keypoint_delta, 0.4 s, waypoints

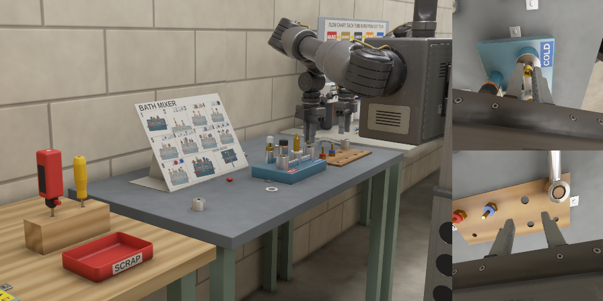R 484 380 2075, 0 100 1, 61 -1 80, 43. L 302 370 1833, 0 100 1, 56 1 -83, 15. Base. Camera 1304, 0 22 98, 100 -1 0

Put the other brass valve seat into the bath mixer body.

R499501501501500500501500500 L500500498496500506504500494 B500500500
